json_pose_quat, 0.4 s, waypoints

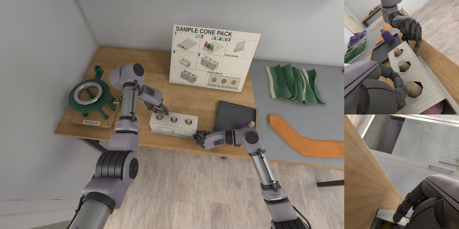R 465 -171 44, 74 50 -44, -56 83 1, 0, tips 15 38 124, 21 58 126, 5 45 63, -12 43 55, -28 40 51. L 597 4 96, 0 -1 -100, 28 96 -1, 0, tips 33 -78 95, 26 -105 123, 5 -40 64, -11 -38 59, -27 -36 55. Base. Camera 224 -11 730, 47 -8 -88, -18 -98 0
{"right": {"position": [0.465, -0.171, 0.044], "rotation": [0.503, -0.243, 0.814, 0.159], "gripper": 0.000, "thumb": [0.015, 0.038, 0.124], "index": [0.021, 0.058, 0.126], "middle": [0.005, 0.045, 0.063], "ring": [-0.012, 0.043, 0.055], "little": [-0.028, 0.040, 0.051]}, "left": {"position": [0.597, 0.004, 0.096], "rotation": [0.002, -0.141, -0.990, 0.004], "gripper": 0.000, "thumb": [0.033, -0.078, 0.095], "index": [0.026, -0.105, 0.123], "middle": [0.005, -0.040, 0.064], "ring": [-0.011, -0.038, 0.059], "little": [-0.027, -0.036, 0.055]}, "base": [0.000, 0.000, 0.000]}

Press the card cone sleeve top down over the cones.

{"right": {"position": [0.451, -0.188, 0.113], "rotation": [0.502, -0.243, 0.814, 0.160], "gripper": 0.022, "thumb": [0.015, 0.019, 0.124], "index": [0.023, 0.074, 0.125], "middle": [0.005, 0.044, 0.072], "ring": [-0.012, 0.041, 0.064], "little": [-0.028, 0.039, 0.057]}, "left": {"position": [0.597, 0.005, 0.135], "rotation": [-0.001, -0.142, -0.990, -0.006], "index": [0.027, -0.106, 0.122], "middle": [0.005, -0.040, 0.063]}}
